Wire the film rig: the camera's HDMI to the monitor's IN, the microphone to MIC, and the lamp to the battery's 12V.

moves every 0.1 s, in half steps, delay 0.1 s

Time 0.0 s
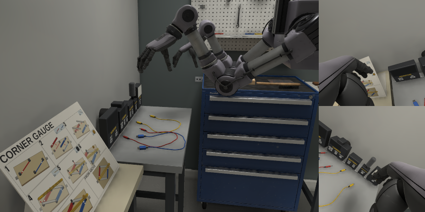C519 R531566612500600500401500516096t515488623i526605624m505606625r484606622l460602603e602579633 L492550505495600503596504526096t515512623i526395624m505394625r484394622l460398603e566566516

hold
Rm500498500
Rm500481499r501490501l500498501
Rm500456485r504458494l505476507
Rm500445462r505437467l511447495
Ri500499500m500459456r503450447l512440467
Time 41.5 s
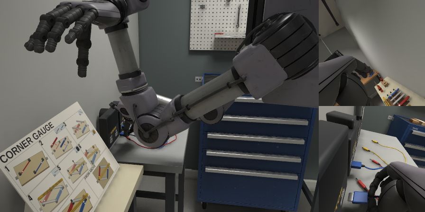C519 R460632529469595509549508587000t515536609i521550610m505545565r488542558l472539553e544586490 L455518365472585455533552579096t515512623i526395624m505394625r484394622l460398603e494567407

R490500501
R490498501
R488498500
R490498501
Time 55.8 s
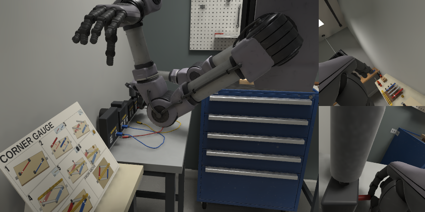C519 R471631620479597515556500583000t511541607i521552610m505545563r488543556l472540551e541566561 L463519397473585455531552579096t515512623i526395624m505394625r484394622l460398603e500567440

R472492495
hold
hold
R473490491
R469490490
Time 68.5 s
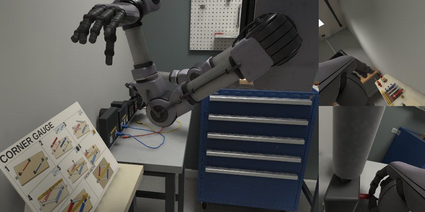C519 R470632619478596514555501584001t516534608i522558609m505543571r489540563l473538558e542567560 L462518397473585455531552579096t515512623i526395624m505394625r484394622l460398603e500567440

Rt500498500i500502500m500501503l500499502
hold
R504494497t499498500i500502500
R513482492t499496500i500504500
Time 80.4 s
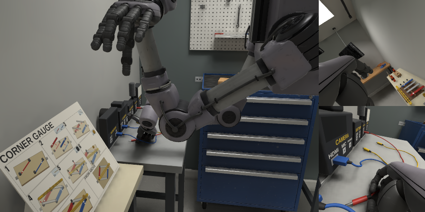C519 R471643538461591513535502594006t516532608i522561610m505544574r489540566l473538559e565597506 L478518368480585451520552583096t515512623i526395624m505394625r484394622l460398603e509567416

R494500497497516496500t499496501
R494500499499516496500
R496502500499516496500
R496502500496514498500t500498501
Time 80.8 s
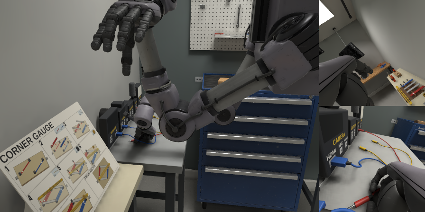C519 R471643538464592515544502590009t515529608i522563610m505544574r489540566l473538559e560595506 L478518367480585451520552583096t515512623i526395624m505394625r484394622l460398603e509567416

R496502500498510498500t500499501
hold
Rt501499501
Rt501499501
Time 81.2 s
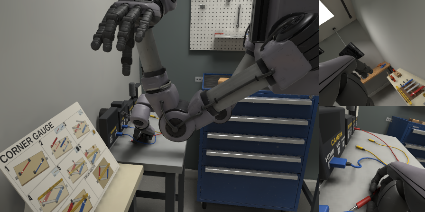C519 R470643538466593516549503587009t515529608i522563610m505544574r489540566l473538559e557593507 L478518367480585451520552583096t515512623i526395624m505394625r484394622l460398603e509567416

R500502500500498500500t501498501i500501499
R500500500500488500500t500497501i500502499
R502500502500476500500t500497501
R501500504500468500500i500501500
R501500504500466500500
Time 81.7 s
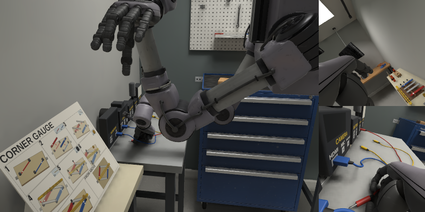C519 R470643538465593511535503593012t516527609i523565609m505544574r489540566l473538559e562595508 L478518367480585451520552583096t515512623i526395624m505394625r484394622l460398603e509567416

R502502502500466500500
R502502502500466500500t499500500
R501502504500468500500
R501502504500472500500t499501500
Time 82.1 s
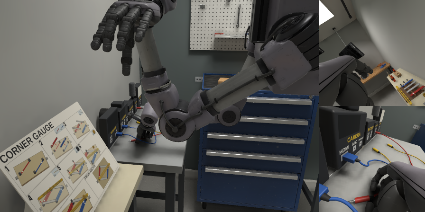C519 R470643538463593502514503599012t516527609i523565609m505544574r489540566l473538559e567597510 L478518367480585451520552583096t515512623i526395624m505394625r484394622l460398603e509567416

R502502502500484500500t499501500
hold
Rt499501500
hold
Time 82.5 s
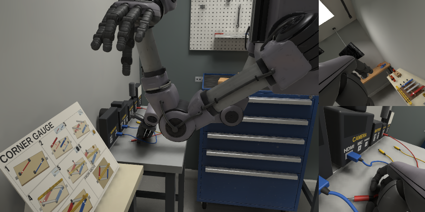C519 R470643539463593499504503600011t516528608i523565609m505544574r489540566l473538559e571598513 L478518367480585451520552583096t515512623i526395624m505394625r484394622l460398603e509567416

Ri500499500
Rt500504500i500496500
R500502500500498500500i500495500
Rt500504500i500495500
Ri500495500
Rt500502500i500495500
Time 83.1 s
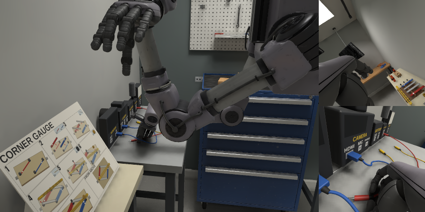C519 R470643539463593498503503600005t516531608i522560609m505544574r489540566l473538559e571598513 L478518367480585451520552583096t515512623i526395624m505394625r484394622l460398603e509567416

Rt500502500i500495500
Rt500503500i500495500
Rt499503500i499495500
Rt499499501i500499500
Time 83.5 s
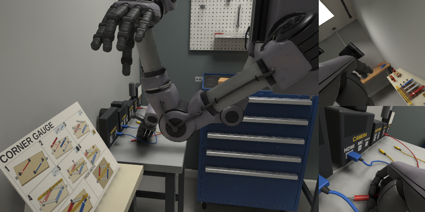C519 R470643539463593498503503600000t516534608i521554610m505544574r489540566l473538559e571598513 L478518367480585451520552583096t515512623i526395624m505394625r484394622l460398603e509567416

Rt500501499i500498498r500500499
Rt501506498i500494496m500500497r500500497l500500498
Rt501509497i500492496
Rm500500497r500500497l500500497
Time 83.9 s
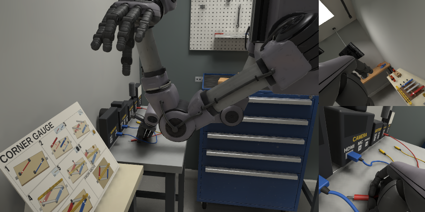C519 R470643539463593498503503600000t516535608i521552609m505544573r489540565l473538559e571598513 L478518367480585451520552583096t515512623i526395624m505394625r484394622l460398603e509567416

Ri499493496m500500497r500500497
Rt501509497i499493496m500500497r500500497l500500498
Rm500500497r500500497l500500498
Rm500500497r500500497l500500498
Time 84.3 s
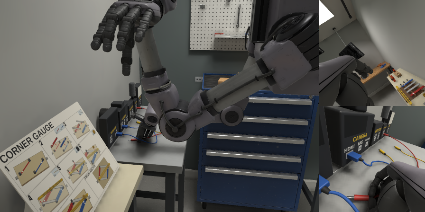C519 R470643539463593498503503600000t515536608i521551609m505544569r489540561l473538556e571598513 L478518367480585451520552583096t515512623i526395624m505394625r484394622l460398603e509567416

R502500502
R505490511m500500497r500501498l500501498
R508476519500502500500t502507496m500500497r500501498l500501498
R509458521500512500500t502505498i500495498l500501498
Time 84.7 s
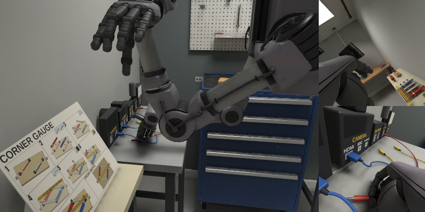C519 R471642540463593499503503600000t514536608i521551609m505544565r488541558l473538553e571598515 L478518367480585451520552583096t515512623i526395624m505394625r484394622l460398603e509567416

R508446517500522500500t502504498i500496498m500501499r500501499l500501499
R506442519498530500500m500501500
R503448525496532500500t501505498m500500501r500501501
R498466532492532497500t501506497i499495497
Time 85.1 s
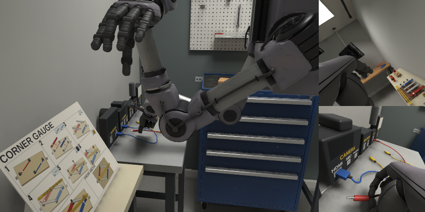C519 R473632544463593503518504598000t515536609i521551610m505545564r488542556l472539552e569597516 L478518367480585451520552583096t515512623i526395624m505394625r484394622l460398603e509567416

R496482536489532495500i500494497
R494494535487532494500t502505498i500495498r500500499
R496500536487530494500i500496498
R494506535487528494500r500500501
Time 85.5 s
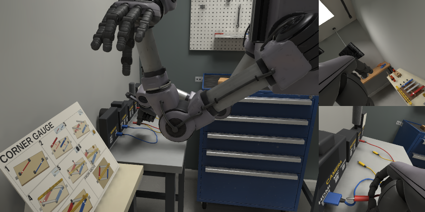C519 R472627552467594504544511589000t515536609i521550610m505544564r488542557l472539552e558592525 L478518367480585451520552583096t515512623i526395624m505394625r484394622l460398603e509567416

R492512535488526497500r500500501
R490520531492516497500i499495497
R489528523t501505498
R493520511t501506497
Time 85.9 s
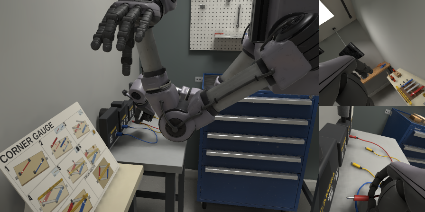C519 R471630559471596502557516581000t515536609i521550610m505544564r488542558l472539552e552587530 L478518368480585451520552583096t515512623i526395624m505394625r484394622l460398603e509567416

R498506504t501505498
hold
Rl500500501
hold
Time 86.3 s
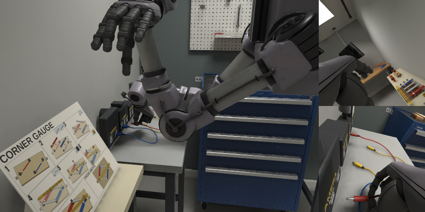C519 R470632560471596502557516581000t514536609i521550610m505544564r488542558l472539552e551587531 L478518368480585451520552583096t515512623i526395624m505394625r484394622l460398603e509567416

R492498501499502492500
R481496504496504483500
R473494505498502486500t502506497m500500501
R477496505499500490500t502505498
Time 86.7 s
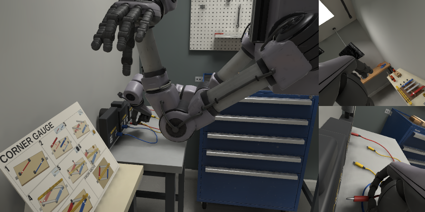C519 R467632561478598501559513580000t514536609i521550610m505544564r488542558l472539553e546583531 L478518367480585451520552583096t515512623i526395624m505394625r484394622l460398603e509567416

R486500502
R488500502
R490500503
R490498501
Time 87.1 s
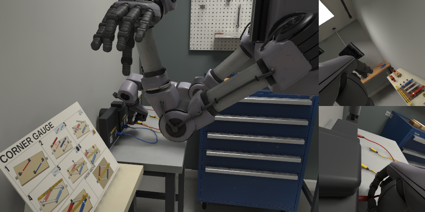C519 R464632561481598501559511580000t515536609i521550610m505544565r488542558l472539553e540578531 L478518367480585451520552583096t515512623i526395624m505394625r484394622l460398603e509567416

R488496500
R488498500t502506497
R490498499t502507497i500494497m500501499r500500499l500500499
Rt502508497i499493496m500501498l500501499
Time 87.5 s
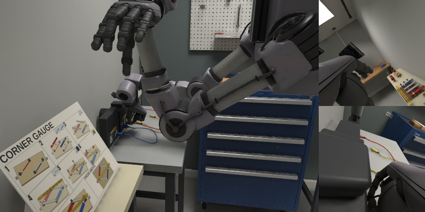C519 R462632561481598501560511580000t514536609i521550610m505544565r488542557l472539553e538577531 L478518367480585451520552583096t515512623i526395624m505394625r484394622l460398603e509567416

Rt502509496i499492495r500501499
Rt502510495i499491494r500501499l500501499
Rt503510495m500500499
R504498499
R516500498
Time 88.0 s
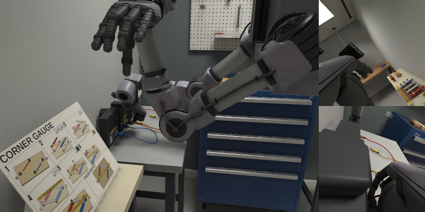C519 R462631561481598501560511580000t514537609i521551610m505545563r488543556l472540551e538577531 L478518367480585451520552583096t515512623i526395624m505394625r484394622l460398603e509567416

R527502495t502509496i499492495
R535504494t502510495i499491494
R533502496t502507497i499494496
R531500498t502505498i500495497
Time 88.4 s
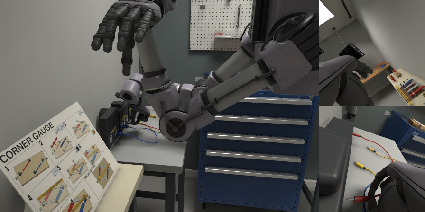C519 R469632560481598501559511580000t514537609i521550610m505545563r488543556l472541551e545582531 L478518367480585451520552583096t515512623i526395624m505394625r484394622l460398603e509567416

R529500498m500500501r500499501l500499501
R527502495m500499502
R517500496
R506500499
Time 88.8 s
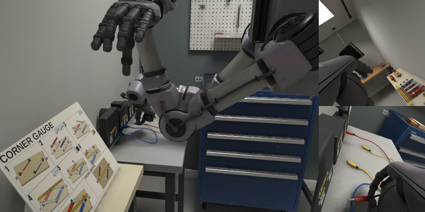C519 R474632560481598501559511580000t514537609i521550610m505544564r488542557l472540552e550586531 L478518367480585451520552583096t515512623i526395624m505394625r484394622l460398603e509567416

hold
hold
R488500500498502498500
R475498503499504496500
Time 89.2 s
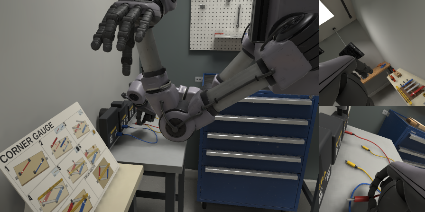C519 R473632560482598500560511579000t514537609i521550610m505544565r488542557l472540552e549585531 L478518367480585451520552583096t515512623i526395624m505394625r484394622l460398603e509567416

R465496506500506496500
R465498506500506496500
R471498504
R477498503
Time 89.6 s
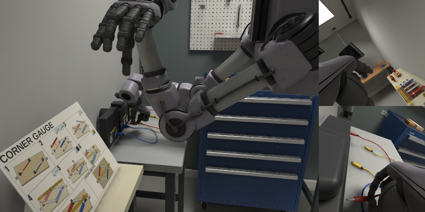C519 R467632561484599501563509577000t514537609i521550610m505544565r488542557l472540552e542580531 L478518367480585451520552583096t515512623i526395624m505394625r484394622l460398603e509567416

R486500502r500500501
R488500502
R490500501
R490498501
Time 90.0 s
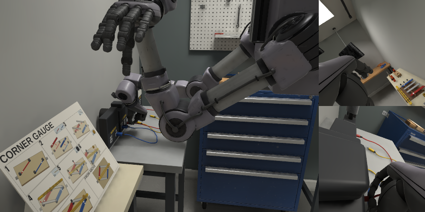C519 R464631561484599501563509577000t514536609i521550610m505544565r488542558l472540552e537576531 L478518368480585451520552583096t515512623i526395624m505394625r484394622l460398603e509567416

R488498500
R486496500t502506497
hold
Ri500494496
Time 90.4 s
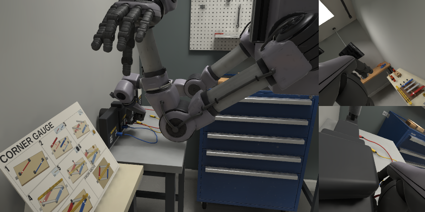C519 R462631561485599501563509577000t513537609i521551610m505544565r488542558l472540552e535574531 L478518367480585451520552583096t515512623i526395624m505394625r484394622l460398603e509567416

Rt503507497i500493496
Ri499493495r500500499
R498498500t503508496i499492495
R508498499t503509495i499491494m500501499
R521500497
R531502496t503509496r500501499l500501499
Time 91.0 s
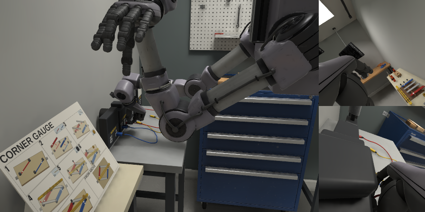C519 R463631561484599501563510577000t514537609i521550610m505545564r488542557l472540552e537576531 L478518367480585451520552583096t515512623i526395624m505394625r484394622l460398603e509567416

R539504495t503510495m500500499
R537502495t503507497i500494496
R533500496t502505498i499495497
R533500496m500500501r500499501l500499501
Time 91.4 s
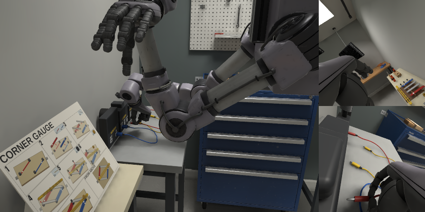C519 R470631560484599501563509577000t514537609i521550610m505545563r488543556l472540551e545583531 L478518367480585451520552583096t515512623i526395624m505394625r484394622l460398603e509567416

R531502498
R518502498
hold
hold
